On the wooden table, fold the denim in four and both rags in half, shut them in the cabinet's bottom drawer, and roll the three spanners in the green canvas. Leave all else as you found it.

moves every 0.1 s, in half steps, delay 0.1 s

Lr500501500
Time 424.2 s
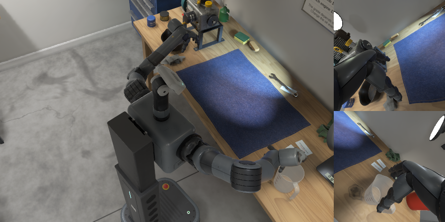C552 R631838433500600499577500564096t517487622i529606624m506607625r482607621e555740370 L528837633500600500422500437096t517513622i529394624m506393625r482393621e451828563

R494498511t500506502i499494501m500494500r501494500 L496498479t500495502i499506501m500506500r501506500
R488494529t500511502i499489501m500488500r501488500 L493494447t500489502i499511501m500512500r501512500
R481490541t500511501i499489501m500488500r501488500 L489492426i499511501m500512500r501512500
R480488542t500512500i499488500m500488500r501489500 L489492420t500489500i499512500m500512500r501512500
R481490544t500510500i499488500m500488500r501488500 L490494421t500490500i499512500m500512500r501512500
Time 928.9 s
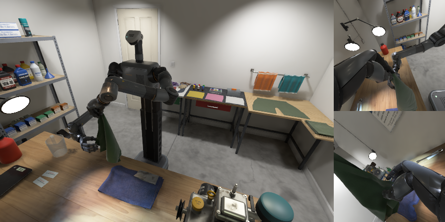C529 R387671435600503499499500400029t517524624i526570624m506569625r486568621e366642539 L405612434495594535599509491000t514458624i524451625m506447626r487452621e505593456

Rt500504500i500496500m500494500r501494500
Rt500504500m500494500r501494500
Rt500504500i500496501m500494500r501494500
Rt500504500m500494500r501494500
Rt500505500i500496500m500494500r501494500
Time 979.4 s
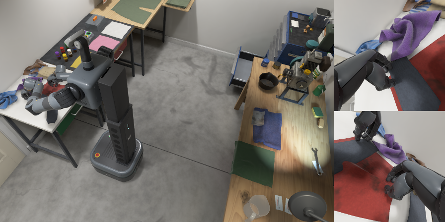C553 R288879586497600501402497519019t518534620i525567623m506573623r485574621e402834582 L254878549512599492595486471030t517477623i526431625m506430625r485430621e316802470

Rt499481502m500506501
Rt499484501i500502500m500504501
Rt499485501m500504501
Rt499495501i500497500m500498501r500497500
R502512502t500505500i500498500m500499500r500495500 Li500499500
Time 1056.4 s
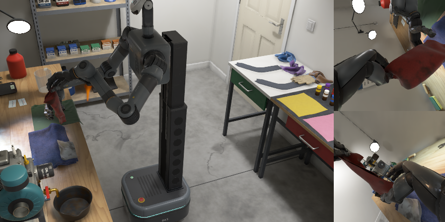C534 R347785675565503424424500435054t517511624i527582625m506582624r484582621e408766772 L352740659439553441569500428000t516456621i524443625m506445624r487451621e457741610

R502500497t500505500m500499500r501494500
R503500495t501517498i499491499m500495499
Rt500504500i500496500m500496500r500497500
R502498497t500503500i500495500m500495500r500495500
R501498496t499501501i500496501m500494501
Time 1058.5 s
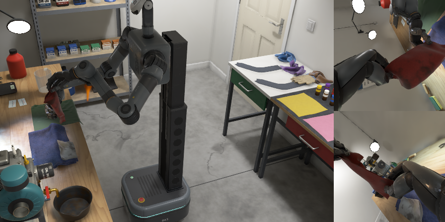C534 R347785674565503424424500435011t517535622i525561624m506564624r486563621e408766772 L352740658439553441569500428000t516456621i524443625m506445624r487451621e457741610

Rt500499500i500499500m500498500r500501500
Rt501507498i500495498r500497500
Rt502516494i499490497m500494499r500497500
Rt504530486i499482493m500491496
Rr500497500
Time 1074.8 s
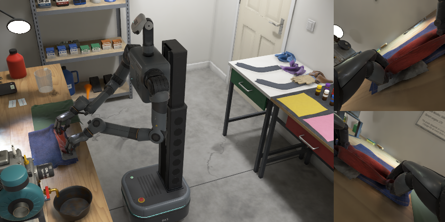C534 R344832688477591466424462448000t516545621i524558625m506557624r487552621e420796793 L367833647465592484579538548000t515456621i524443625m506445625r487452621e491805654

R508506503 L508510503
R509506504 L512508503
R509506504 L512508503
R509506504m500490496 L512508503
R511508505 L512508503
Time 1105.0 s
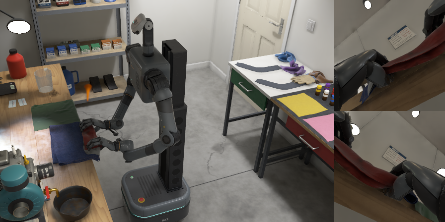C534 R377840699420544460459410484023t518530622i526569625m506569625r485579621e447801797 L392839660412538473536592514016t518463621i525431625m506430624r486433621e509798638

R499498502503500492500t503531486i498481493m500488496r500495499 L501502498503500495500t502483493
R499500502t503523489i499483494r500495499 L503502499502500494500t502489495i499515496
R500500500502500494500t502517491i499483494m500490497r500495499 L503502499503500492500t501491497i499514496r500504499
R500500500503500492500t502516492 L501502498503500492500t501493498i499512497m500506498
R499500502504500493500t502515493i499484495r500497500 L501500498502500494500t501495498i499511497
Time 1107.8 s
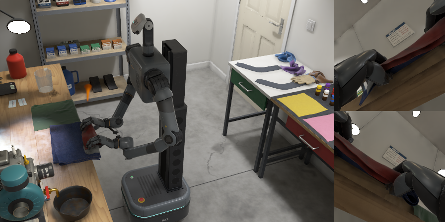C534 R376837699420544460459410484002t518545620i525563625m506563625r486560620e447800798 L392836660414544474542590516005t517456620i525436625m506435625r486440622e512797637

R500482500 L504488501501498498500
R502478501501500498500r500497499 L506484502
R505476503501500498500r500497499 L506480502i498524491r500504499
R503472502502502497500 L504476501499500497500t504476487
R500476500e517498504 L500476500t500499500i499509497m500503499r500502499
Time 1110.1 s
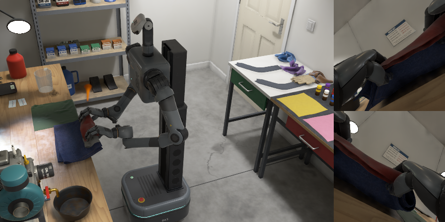C534 R376818699424553462451415480001t518545620i525563625m506562625r487554619e456798803 L391818660419553475549585519003t517456621i525436625m506437625r486441622e520794638

R492464497502500494500 L492464497502500494500
R492466497502500494500e526504486 L492464497502500494500
R492466497502500494500 L492464497503500495500
R492464497502500494500 L491464496503500495500
R491466496502500494500r500499500 L491466496502500494500
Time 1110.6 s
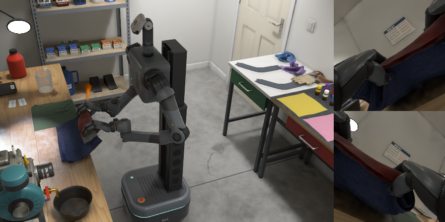C534 R374809698427558463446418479001t518545620i525563625m506562625r487554619e461799800 L389809659422558477554582522003t517456621i525436625m506437625r486441622e522794641

R489468495502500494500 L489466495502498494500
R489468495503500492500 L489468495502500494500
R489468495504500493500r500499500 L489466495502500494500
R490466493504500493500 L489466495502500494500
R489466495502500494500r500498500 L487466494503498495500
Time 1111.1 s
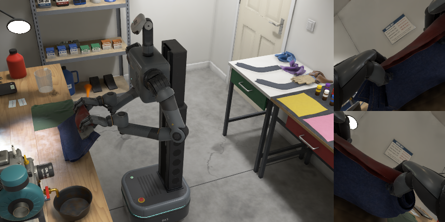C534 R371801697431563465441423477001t518545620i525563625m506562625r487554619e466801793 L387801658425563478559578523003t517456621i525436625m506437625r486441622e521797646

R489466495502500494500 L487466494504498493500
R489468495503500492500 L488466497503500492500
R489466495504500493500r500498499 L488466497502500494500
R490468493504500493500 L489466495502500494500
R488466492502500494500 L487466494502500494500
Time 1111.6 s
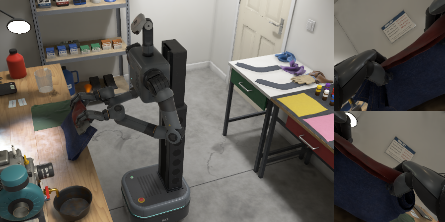C534 R367792696435568466436427475001t518545620i525563625m506562625r487552620e463803787 L383792656430568479563573526003t517456621i525436625m506437625r486441622e515799647

R487466494502500494500i498478491 L484466495503500492500
R486466496503500492500 L484466495504500493500
R484466495504500493500e441504492 L484466495503500495500
R486466493503500495500t503524487e430502497 L486466493502498494500
R486466493502500494500e444502487 L486466493503498492500
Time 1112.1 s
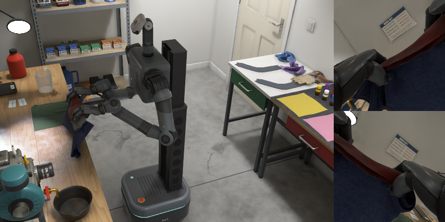C534 R363782694440573469432432473001t518545620i525563625m506562625r487552619e448805782 L379782655434573482568568527003t517457621i525437625m506437625r486441622e502801643

R486468496503500492500 L486466496503500492500r500503499
R487466494503498492500 L486466496502500494500
R487466491503498492500e442494483 L487466494502500494500
R487470494503500495500e440490494 L487472494503500495500t504472485
R493484500e465494498 L491486499
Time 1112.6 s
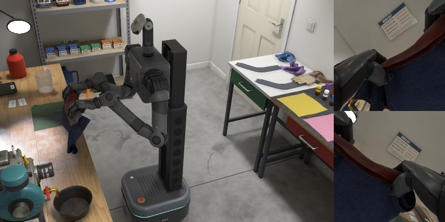C534 R360774692445578470428437471001t518545620i525563625m506562625r487552619e438805777 L375774653439577483572563529003t517457621i525437625m506437624r486442622e492802641

Re490498501
Li498523490
R503498499m500487494
hold
L500498500
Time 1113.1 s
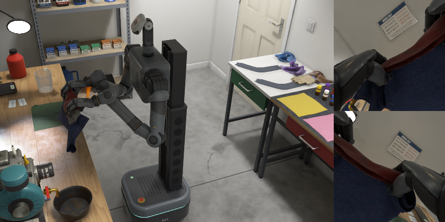C534 R359772692445579471427438471001t518545620i525563625m506562625r487552619e433804777 L375772653440578484573562530003t517457621i525437625m506437625r486442622e489802640

hold
hold
hold
L500500500
hold
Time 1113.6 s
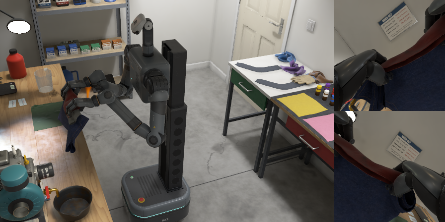C534 R359772692445579471427438471001t518545620i525563625m506562625r487552619e433804777 L374772653440578484573562530003t517457621i525437625m506437625r486442622e489802640

hold
hold
hold
hold
hold
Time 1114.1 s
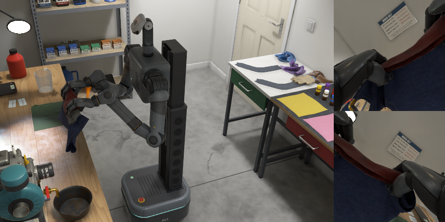C534 R359772692445579471427438471001t518545620i525563625m506562625r487552619e433804777 L374772653440578484573562530003t517457621i525437625m506437625r486442622e489802640

hold
hold
hold
hold
hold
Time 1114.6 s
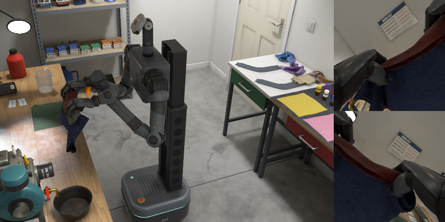C534 R359772692445579471427438471001t518545620i525563625m506562625r487552619e433804777 L374772653440578484573562530003t517457621i525437625m506437625r486442622e489802640

hold
hold
hold
B496500506
B489500520
L504498501 B480499537
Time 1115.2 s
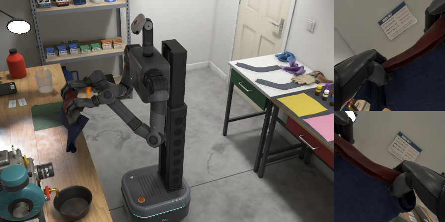C534 R360773691446579470427439470001t518545620i525563625m506562625r487552619e434804777 L375773652440578483573562530003t517457621i525437625m506437625r486442622e493802641

R508496498 L510496499500500500500 B472499552
B466498562
L507496500 B463498567
R502498501 B461497570
Lt505472485 B462497568
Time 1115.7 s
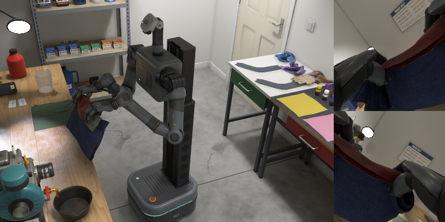C534 R382772674452579461434438457001t518545620i525563625m506562625r487552619e438804773 L405772639445579472566562543003t517457621i525437625m506437625r486442622e520802650

B465498562
B470498550
B478499538
R494502501 L493500500 B486499524
R493502500 B495499509
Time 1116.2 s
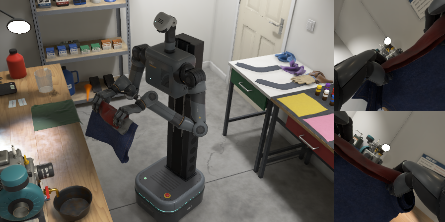C534 R413772661462578451446438443001t519545620i525563625m506562625r487551619e445804769 L443772632452578461554562557003t516457621i525437625m506437625r486442622e553802668

R493502500 L493502500
L496502499 B502500502
B502500506
B502500510
B502500512
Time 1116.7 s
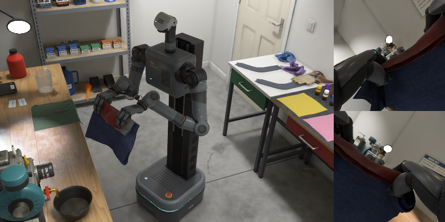C534 R413773660463579450446438442001t519545620i525563625m506562625r487551619e445804768 L443772631453579460554561558004t516457621i525437625m506437625r486442622e553802668

B502500513
B503500515
B503500516
B503500516
B504500516
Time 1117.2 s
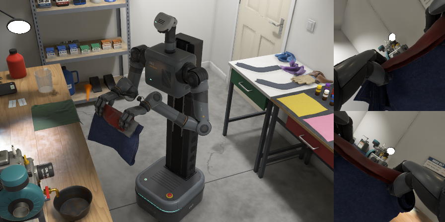C534 R416772654466579449449438440001t519545620i525563625m506562625r487551619e442804764 L448772626455579458551562560003t516457621i525437625m506437625r486442622e556802669

B504500517
B504500517
B504500517
B504500516
B503500516
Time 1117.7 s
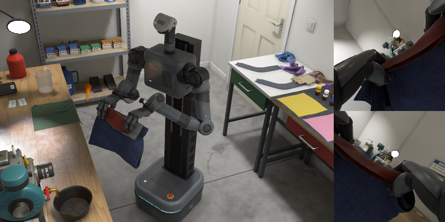C534 R421772645469579446453438436001t519545620i525563625m506562625r487551619e439804756 L455772620458579455546562564003t516457621i525437625m506437625r486442622e560802670

B503500515
B503500514
B503500511
B502500510
B502500508
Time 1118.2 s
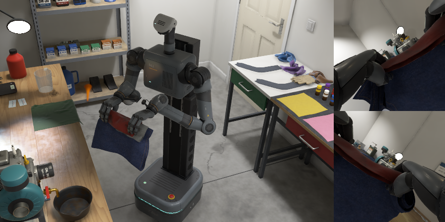C534 R425772640472579445457438434001t519545620i525563625m506562625r487551619e438804752 L460772616460579453543562566003t516457621i525437625m506437625r486442622e562802671

B501500506
B501500503
hold
B500500501
B500500502
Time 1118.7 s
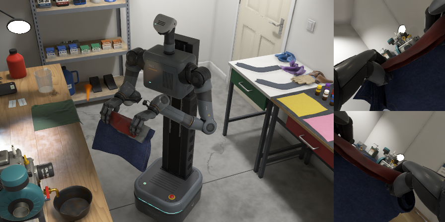C534 R427772638473579444458438433001t519545620i525563625m506562625r487551619e438804750 L462772615461579452542562567003t516457621i525437625m506437625r486442622e563802672

B501500505
B502500507
B502500509
B502500511
B503500513
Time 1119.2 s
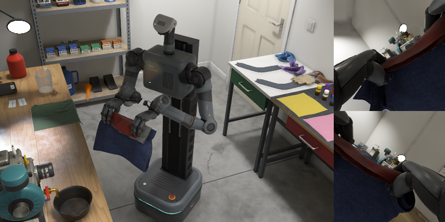C534 R429772635474579444459438433001t519545620i525563625m506562625r487551619e437804747 L465772613462579451540562568003t516457621i525437625m506437625r486442622e564802673

B503500514
B503500515
B503500516
Li498523491 B504500516
B504500517
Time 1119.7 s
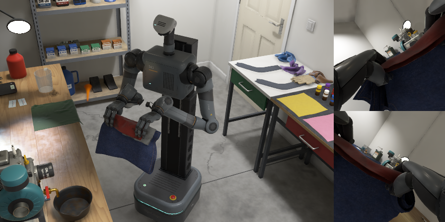C534 R433772630477579443463438431001t519545620i525563625m506562625r487551619e436804743 L470772610465579449537562570003t516457621i525437625m506437625r486442622e566802674

B504500517
B504500518
B504500517
B504500516
B503500516
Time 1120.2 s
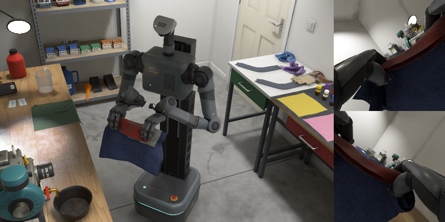C534 R439772623481579441467438428001t519545620i525563625m506562625r487551619e434804736 L478772605468579447532562572003t516457621i525437625m506437625r486442622e569802676

B503500515
B503500514
B503500512
B502500511
B502500509
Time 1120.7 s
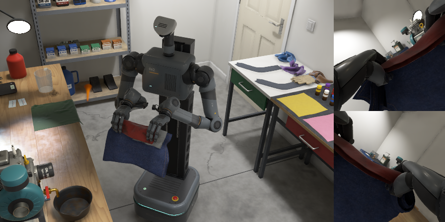C534 R445772618484579440471438427001t519545620i525563625m506562625r487551619e434804730 L484772602471579445528562574003t516457621i525437625m506437625r486442622e572802677

B502500507
B502500505
hold
B500500501
B500500501
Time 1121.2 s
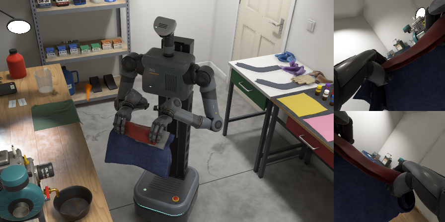C534 R447772615485579440473438426001t519545620i525563625m506562625r487551619e434804728 L487772601472579445527562574003t516457621i525437625m506437625r486442622e573802678

B500500503
B501500505
B502500507
B502500509
B502500511
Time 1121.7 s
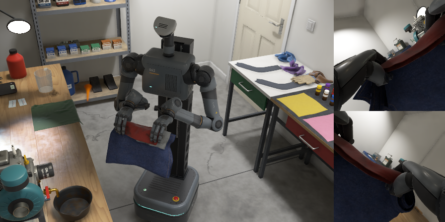C534 R449772614486579440474438426001t519545620i525563625m506562625r487551619e434804726 L489772600473579444525562575003t516457621i525437625m506437625r486442622e574802679

B503500513
B503500514
B503500515
Lm500511495 B503500516
B504500517
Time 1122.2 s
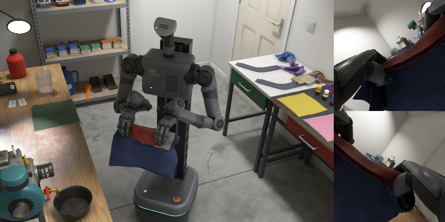C534 R454772610489579439478438424001t519545620i525563625m506562625r487551619e433804721 L494772598476579443522562576003t516457621i525437625m506437625r486441622e575802680

B504500517
B504500517
B504500517
B504500517
B504500516
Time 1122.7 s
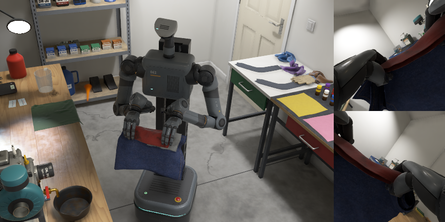C534 R461772605493579438483438423001t519545620i525563625m506562625r487551619e434804715 L503772595479579442517562577003t516457621i525437625m506437625r486441622e578802683

B503500515
B503500515
B503500514
B503500512
B502500510
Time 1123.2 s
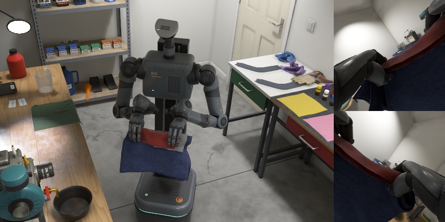C534 R468772601497579438487438422001t519545620i525563625m506562625r487551619e434804708 L510772594483579441513562578003t515457621i525437625m506437625r486441622e580802685

B502500509
B502500507
B501500505
hold
hold
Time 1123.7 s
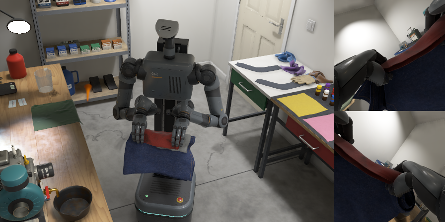C534 R472772598499579438490438422001t519545620i525563625m506562625r487551619e435804705 L514772593485579440510562578003t515457621i525437625m506437625r486441622e581802686

B501500501
B501500503
B501500505
B501500508
B502500510
